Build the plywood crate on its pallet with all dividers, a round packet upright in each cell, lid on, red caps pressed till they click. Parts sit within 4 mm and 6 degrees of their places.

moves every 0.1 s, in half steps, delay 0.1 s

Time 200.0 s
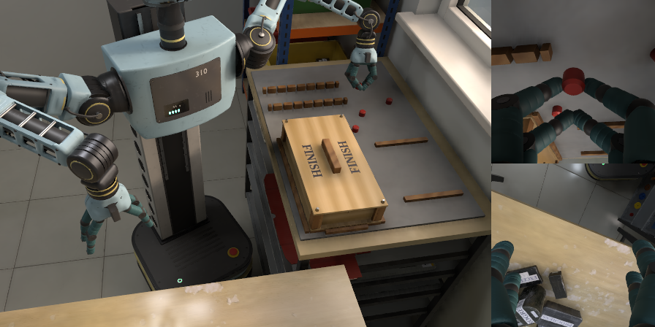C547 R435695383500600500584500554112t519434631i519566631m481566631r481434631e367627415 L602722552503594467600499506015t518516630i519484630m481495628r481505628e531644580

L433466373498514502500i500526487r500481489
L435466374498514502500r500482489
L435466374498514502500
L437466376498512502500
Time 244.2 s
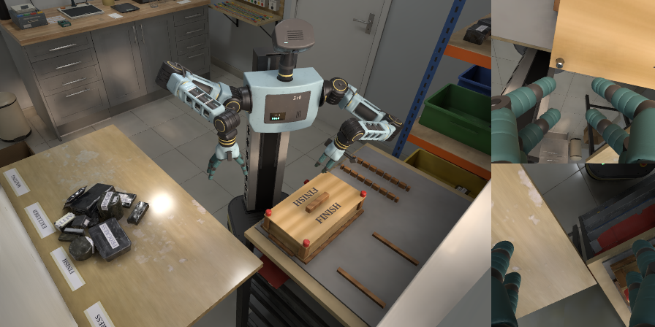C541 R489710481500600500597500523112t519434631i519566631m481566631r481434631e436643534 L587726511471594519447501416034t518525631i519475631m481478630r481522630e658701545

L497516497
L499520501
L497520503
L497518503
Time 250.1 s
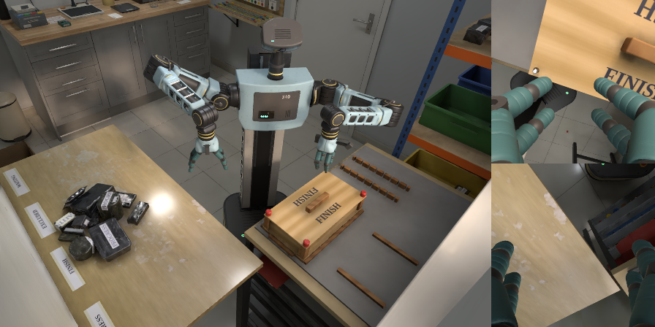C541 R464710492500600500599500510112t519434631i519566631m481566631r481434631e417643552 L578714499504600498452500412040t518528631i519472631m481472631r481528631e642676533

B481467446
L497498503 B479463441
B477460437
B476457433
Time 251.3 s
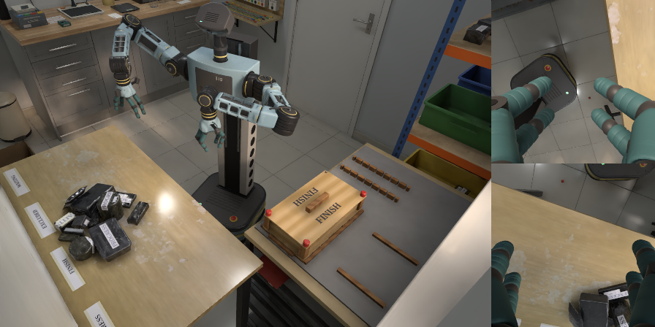C541 R369710588500600500587500450112t519434631i519566631m481566631r481434631e367643658 L466714528502600496410500457040t518528631i519472631m481472631r481528631e544676517

B469447415
B469448417
B470449418
B470450420
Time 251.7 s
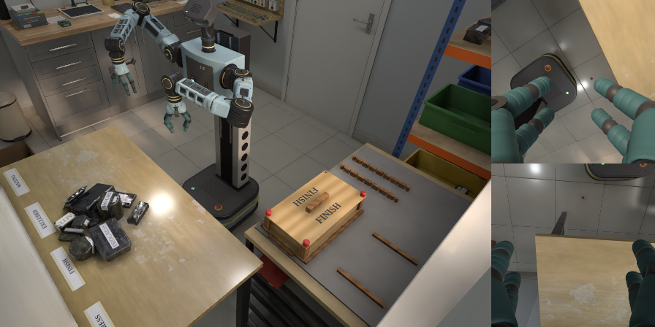C541 R351710642500600500572500430112t519434631i519566631m481566631r481434631e366643709 L429714559501600495402501481040t518528631i519472631m481472631r481528631e501676528

B471452422
B473454426
B475456429
B476458434
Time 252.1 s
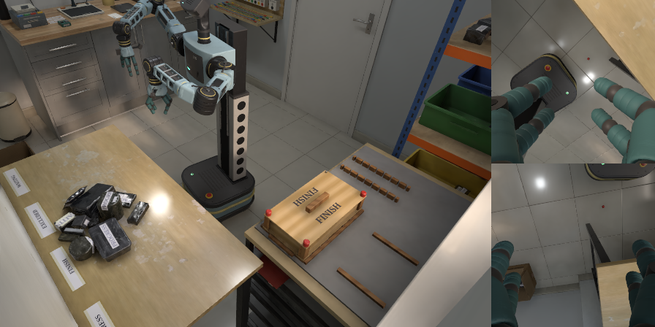C541 R346710693500600500554500416112t519434631i519566631m481566631r481434631e377643756 L403714594500600495400500504040t518528631i519472631m481472631r481528631e466676548

B478461438
B480464443
B482467448
B484471454
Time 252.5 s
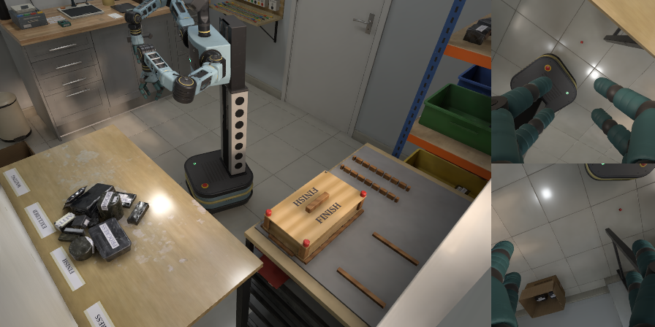C541 R351710733500600500537500407112t519434631i519566631m481566631r481434631e393643790 L389714626499600495403500522040t518528631i519472631m481472631r481528631e441676570

B487475460
B489479467
B491483474
B493487480
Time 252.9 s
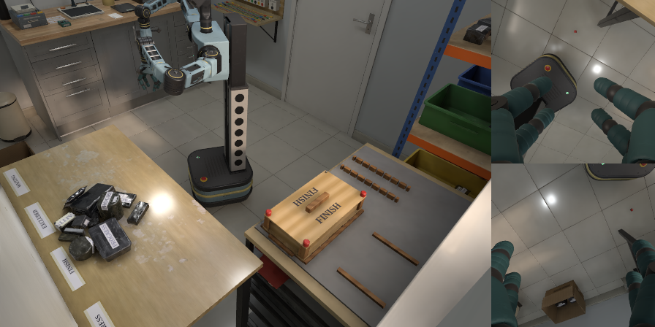C541 R357710757500600500526500404112t519434631i519566631m481566631r481434631e407643811 L383714646499600495406500533040t518528631i519472631m481472631r481528631e428676586

B496491486
B498496493
hold
hold
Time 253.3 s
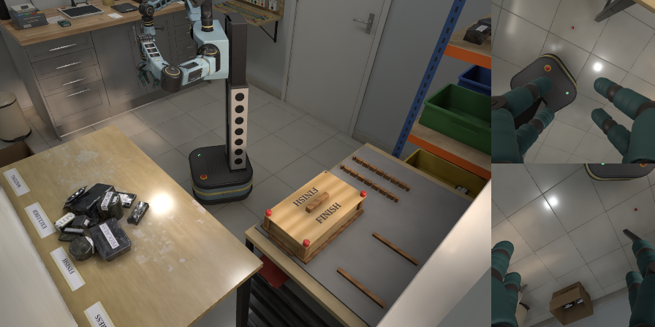C541 R360710764500600500523500403112t519434631i519566631m481566631r481434631e413643818 L382714653499600495407500537040t518528631i519472631m481472631r481528631e423676592

hold
hold
hold
hold
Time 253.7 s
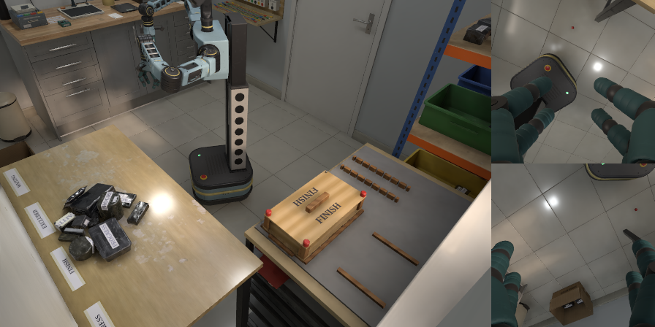C541 R360710764500600500523500403112t519434631i519566631m481566631r481434631e413643818 L382714652498600495407500537040t518528631i519472631m481472631r481528631e423676592

hold
hold
R503502500 L503502500
R503508500e499508499 L503508500e500510500
R503516500e499518499 L503518500e500518500
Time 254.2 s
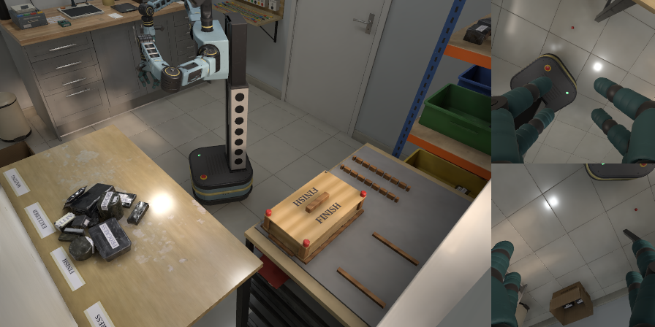C541 R360711764500600500523500403112t519434631i519566631m481566631r481434631e413643818 L382714652498600495407500537040t518528631i519472631m481472631r481528631e423677592

R503528500e499530499 L501528499e500530500
R503536500e499538499 L501538499e499540501
R503546500e499546499 L503546500e499548501
R503556500e497552500 L503556500e500554500
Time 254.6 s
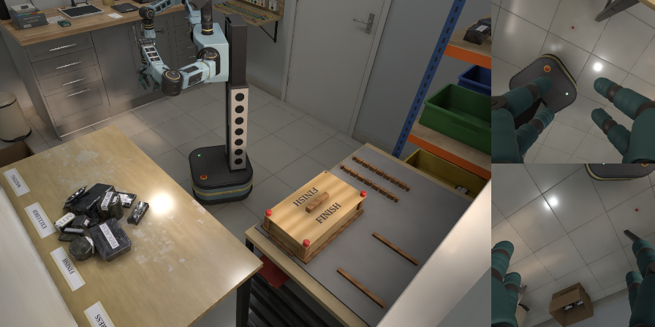C541 R360716764500600500523500403112t519434631i519566631m481566631r481434631e413647818 L382719652499600495407500537040t518528631i519472631m481472631r481528631e423680592

R503562500e496554499 L503562500e500556500
R503562500e496554499 L503562500e500556500
R501556501e497552497 L503556500e500556500
R501552501e499552499 L501552501e499554501
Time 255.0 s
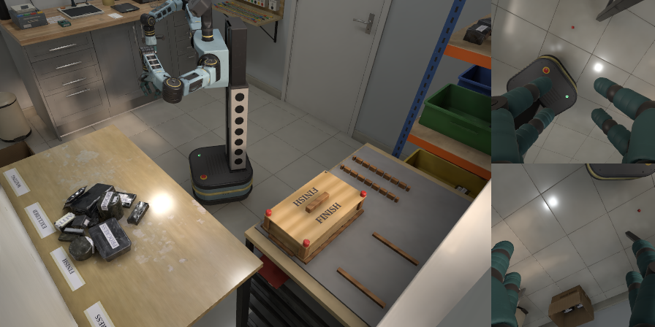C541 R360727764500600500523500403112t519434631i519566631m481566631r481434631e413658818 L382731652499600495407500537040t518528631i519472631m481472631r481528631e424692592

R501550499e499552499 L500552500e499554501
R501552499e499554499 L501554499e500554500
R501554499e499556499 L501556499e500556500
R503556500e499556499 L503556500e500558500
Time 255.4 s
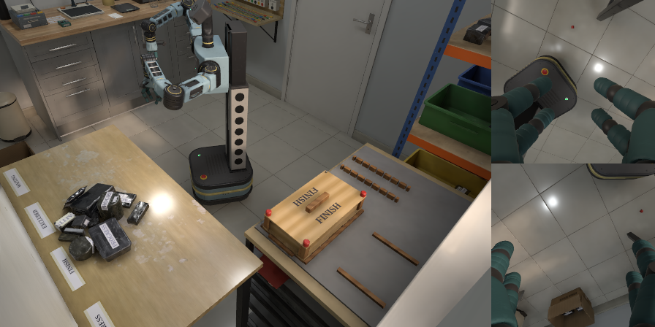C541 R360735764500600500523500403112t519434631i519566631m481566631r481434631e413664818 L382739652499600495407500537040t518528631i519472631m481472631r481528631e423699592

R503554500e499554499 L503552500e499556501
R503552500e499554499 L503550500e499554501
R503552500e499554499 L503552500e499554501
R501552501e499554499 L503554500e499554501
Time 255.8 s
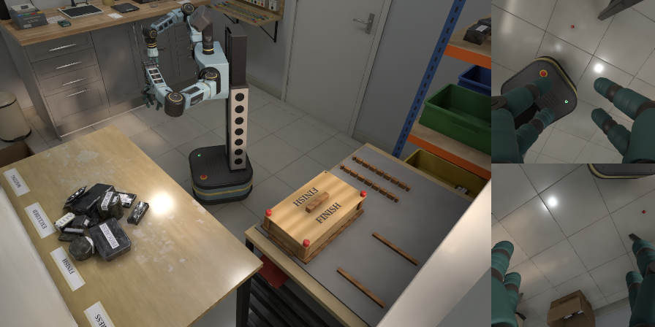C541 R360745764500600500523500403112t519434631i519566631m481566631r481434631e413676818 L382749652498600495407500537040t518528631i519472631m481472631r481528631e423710592

R501554501e499554499 L500556500e500556500
R501552501e499554499 L500554500e499556501
R503554500e499554499 L501554499e500556500
R503552500e499554499 L503552500e500554500
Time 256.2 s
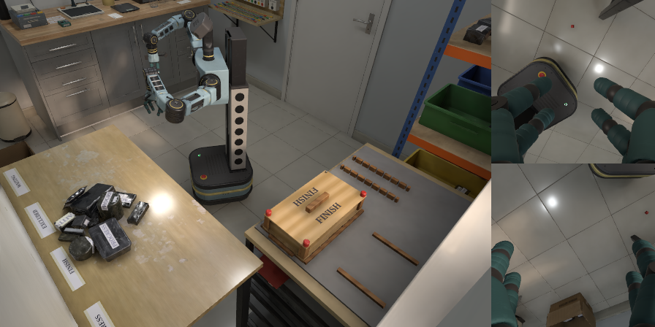C541 R360753764500600500523500403112t519434631i519566631m481566631r481434631e413683818 L382757652499600495407500537040t518528631i519472631m481472631r481528631e423717592

R503554500e499554499 L503554500e500554500
R501554499e499554499 L503554500e500554500
R501554499e499556499 L503554500e500556500
R501556499e499556499 L501556499e500558500
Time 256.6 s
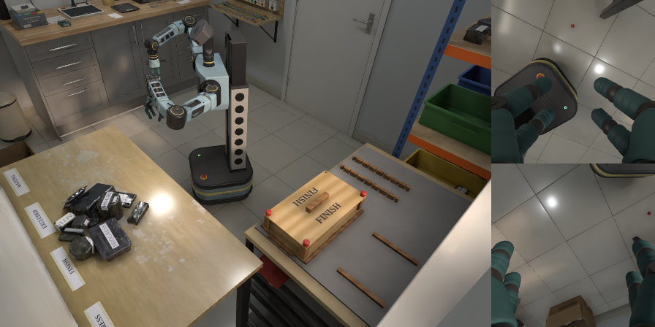C541 R360762764500600500523500403112t519434631i519566631m481566631r481434631e413692818 L382766652499600495407500537040t518528631i519472631m481472631r481528631e423726592

R503554500e499556499 L500554500e499558501
R503554500e499556499 L500554500e499556501
R501556501e499556499 L501556501e499556501
R501556501e499556499 L503556500e500558500
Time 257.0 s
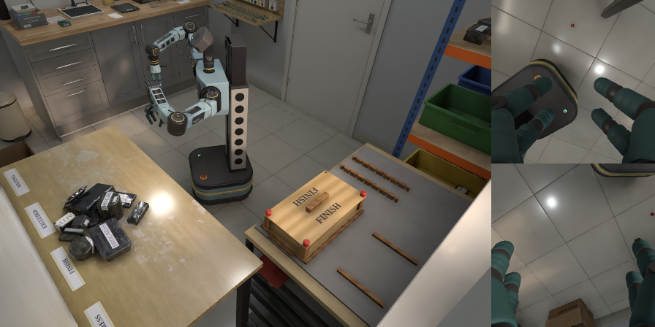C541 R360772764500600500523500403112t519434631i519566631m481566631r481434631e413701818 L382775652499600495407500537040t518528631i519472631m481472631r481528631e423736592

R501556501e499556499 L503556500e500558500
R501552499e499556499 L501554499e500556500
R501548499e500556500 L501550499e499554501
R503542500e501554499 L501542499e499550501
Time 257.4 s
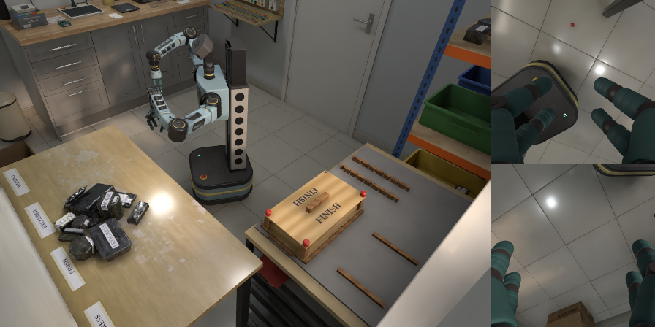C541 R360781764500600500523500403112t519434631i519566631m481566631r481434631e413711818 L382785652498600495407500537040t518528631i519472631m481472631r481528631e423745592

R503532500e501542499 L503532500e499540501
R503522500e500526500 L503522500e499526501
Re499512499
hold
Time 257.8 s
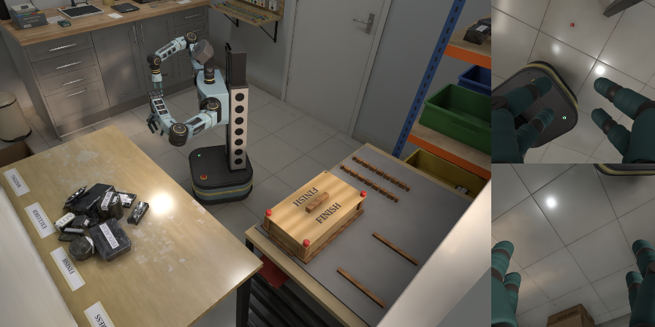C541 R360786764500600500523500403112t519434631i519566631m481566631r481434631e413719818 L382790652498600495407500537040t518528631i519472631m481472631r481528631e423752592

hold
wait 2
R500504500 L500504500
R500512500e499512499 L500512500e499512501
R500522500e499522499 L501522501e499522501
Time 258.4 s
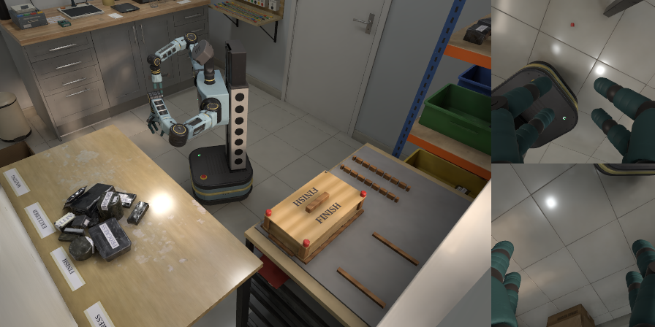C541 R360787764500600500523500403112t519434631i519566631m481566631r481434631e413719817 L382791652499600495407500537040t518528631i519472631m481472631r481528631e423753592

R503532500e500534500 L503532500e500534500
R503540500e500542500 L503540500e500542500
R503550500e497550500 L501550499e500552500
R500558500e497554500 L500560500e500556500
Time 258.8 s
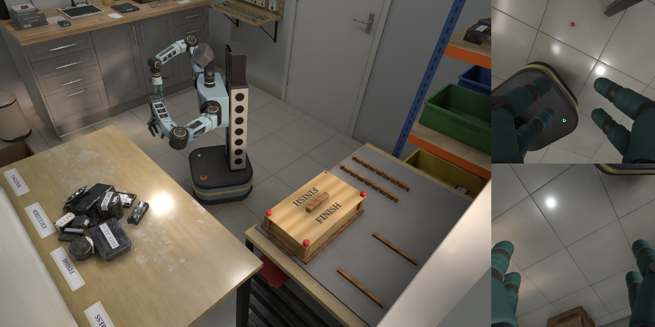C541 R360793764500600500523500403112t519434631i519566631m481566631r481434631e413724817 L382796652498600495407500537040t518528631i519472631m481472631r481528631e423757592

R500564500e496556499 L500566500e500560500
R503564500e497556500 L503564500e500560500
R503558500e499554499 L503558500e500556500
R503554500e499554499 L503554500e500554500
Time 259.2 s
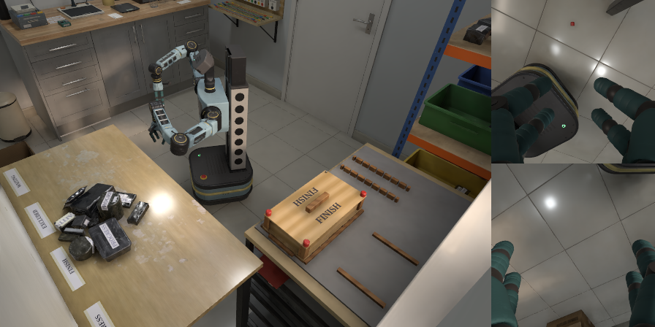C541 R360804764500600500523500403112t519434631i519566631m481566631r481434631e413735818 L382808652499600495407500537040t518528631i519472631m481472631r481528631e423769592

R501552501e499554499 L500554500e500554500
R500554500e499554499 L500554500e500556500
R500556500e499556499 L500556500e500556500
R501558499e499558499 L503556500e500558500
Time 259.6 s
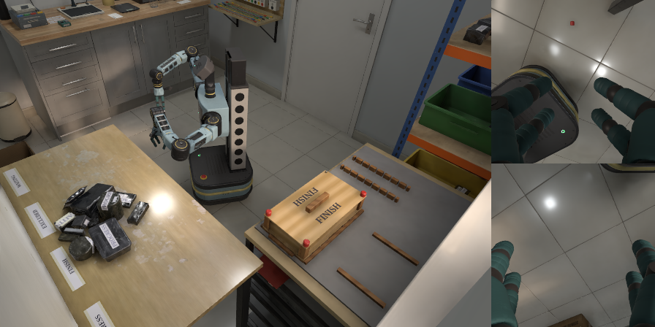C541 R360812764500600500523500403112t519434631i519566631m481566631r481434631e413742818 L382816652498600495407500537040t518528631i519472631m481472631r481528631e423776592

R503558500e500558500 L503558500e500560500
R503554500e500556500 L501554499e500558500
R501554501e500556500 L500556500e500556500
R500552500e499556499 L500554500e499556501
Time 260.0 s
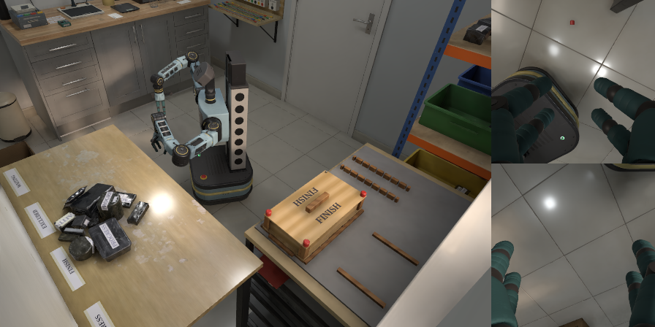C541 R360822764500600500523500403112t519434631i519566631m481566631r481434631e413752818 L382826652498600495407500537040t518528631i519472631m481472631r481528631e423786592

R500554500e499556499 L501556501e499558501
R501556499e499556499 L501556499e500558500
R503558500e499556499 L501558499e500558500
R503554500e500556500 L501554499e500556500
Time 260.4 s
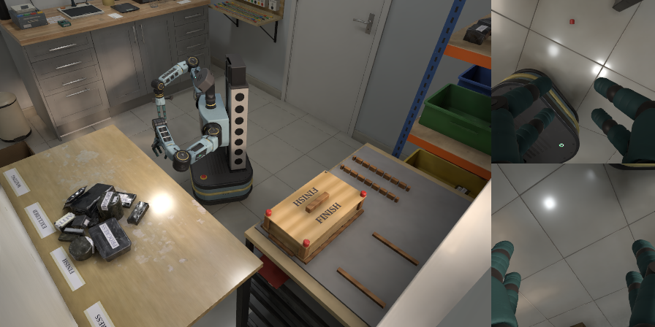C541 R360833764500600500523500403112t519434631i519566631m481566631r481434631e413763817 L382836652498600495407500537040t518528631i519472631m481472631r481528631e423798592

R501554501e500556500 L501554501e499556501
R500554500e500556500 L501554501e499556501
R500556500e499558499 L501556501e500558500
R501558499e499558499 L501558499e500558500
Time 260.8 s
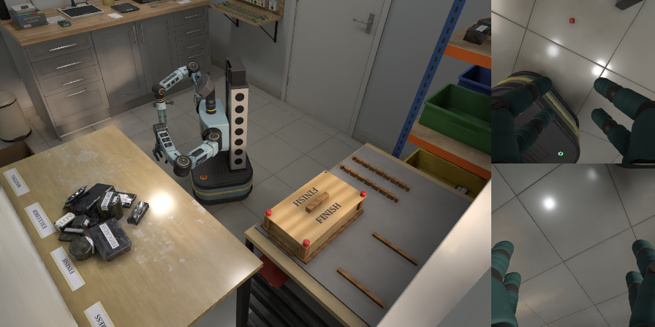C541 R360841764500600500523500403112t519434631i519566631m481566631r481434631e413771818 L382844652498600495407500537040t518528631i519472631m481472631r481528631e423805592

R503560500e497558500 L501560499e500560500
R503554500e499554501 L501556499e500556500
R501548501e500550500 L500548500e500552500
R500548500e499550499 L500548500e500550500
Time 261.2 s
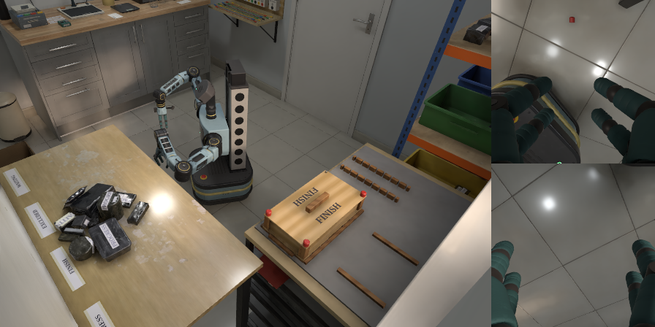C541 R360851764500600500523500403112t519434631i519566631m481566631r481434631e413782818 L382855652498600495407500537040t518528631i519472631m481472631r481528631e423816592

R500550500e499552499 L501550501e499552501
R500550500e499552499 L501550501e500552500
R501544501e501552499 L501546501e499550501
R503536500e503546500 L501536499e499544501
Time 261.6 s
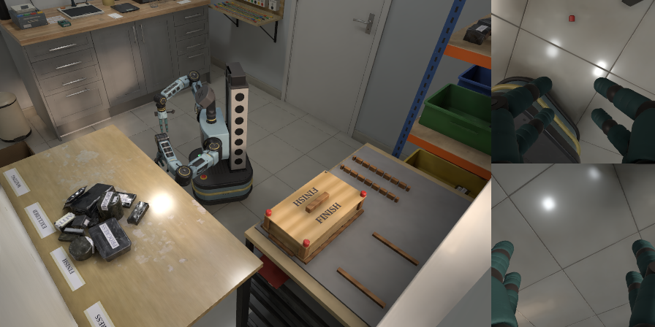C541 R360860764500600500523500403112t519434631i519566631m481566631r481434631e413791818 L382863652498600496407500537040t518528631i519472631m481472631r481528631e423825592

R501526499e501536499 L501526499e499534501
R501516499 L501514499
L500508500
R500502500
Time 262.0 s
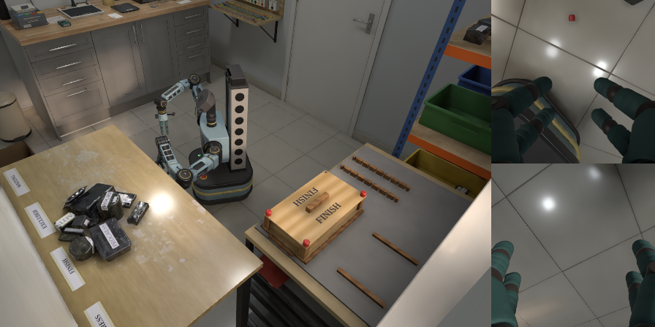C541 R360863764500600500523500403112t519434631i519566631m481566631r481434631e413795817 L382866652498600495407500537040t518528631i519472631m481472631r481528631e423829592

hold
hold
L501502499
L500514494
L498530487
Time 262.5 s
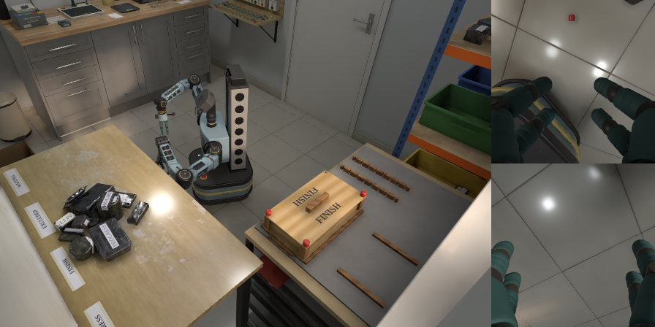C541 R360863764500600500523500403112t519434631i519566631m481566631r481434631e413795817 L382867652498600495407500537040t518528631i519472631m481472631r481528631e423829592

L493560475
L489586464
L486606456
L484616451
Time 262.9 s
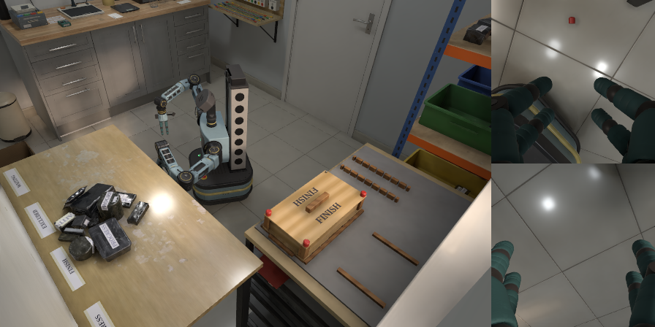C541 R360863764500600500523500403112t519434631i519566631m481566631r481434631e413795817 L380877648499600496407501537040t518528631i519472631m481472631r481528631e427835590

L484620449
L484622449
L484622449
L485622447
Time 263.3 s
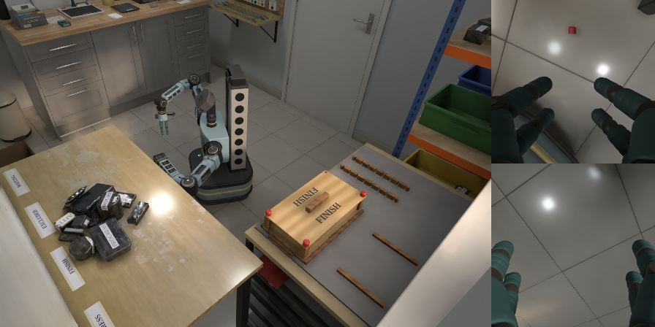C541 R360863764500600500523500403112t519434631i519566631m481566631r481434631e413795817 L378895641499600496407501537040t518528631i519472631m481472631r481528631e431840588

L484622446
L483622447e509530502
L483622447
L484622449
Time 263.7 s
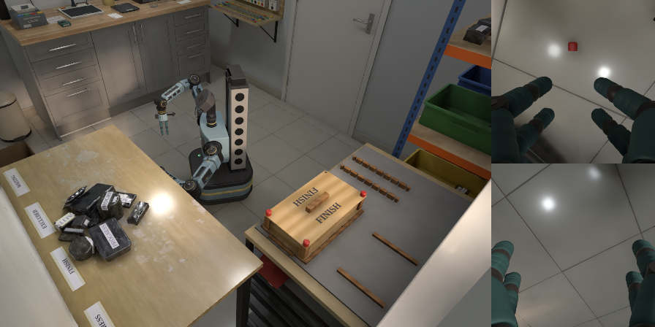C541 R360863764500600500523500403112t519434631i519566631m481566631r481434631e413795817 L375915632499600496407501537040t518528631i519472631m481472631r481528631e434846588

L484620449
L486612453
L486590461
L490564472
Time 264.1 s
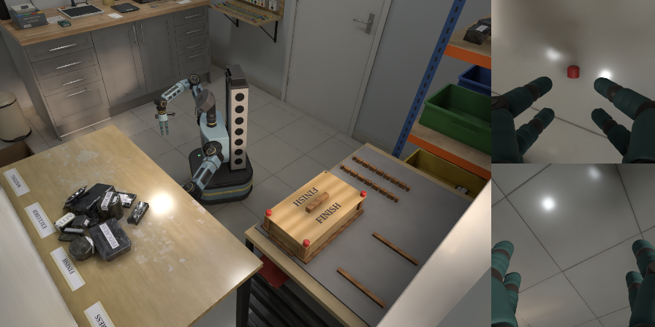C541 R360863764500600500523500403112t519434631i519566631m481566631r481434631e413795817 L372935623499600496407501537040t518528631i519472631m481472631r481528631e433852590

L493536483
hold
hold
L500500500499500501500
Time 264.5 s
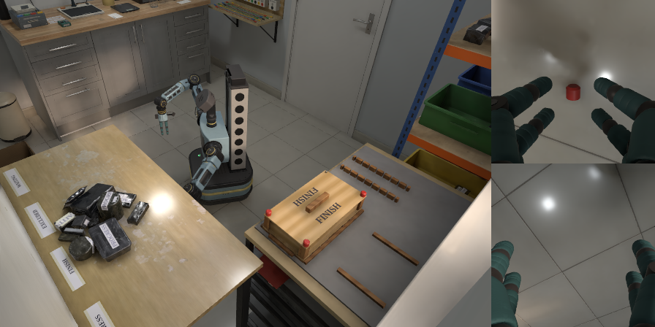C541 R360863764500600500523500403112t519434631i519566631m481566631r481434631e413795817 L371944620499600496407501537040t518528631i519472631m481472631r481528631e433855591

hold
hold
hold
hold
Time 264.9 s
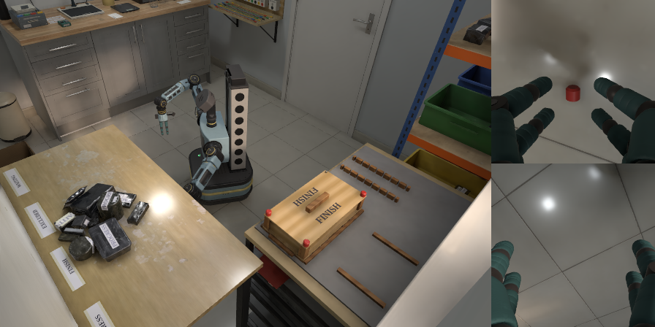C541 R360863764500600500523500403112t519434631i519566631m481566631r481434631e413795817 L371944620498600495407500537040t518528631i519472631m481472631r481528631e433855591

hold
L499500499
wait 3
L500512500
L500526503500502500500
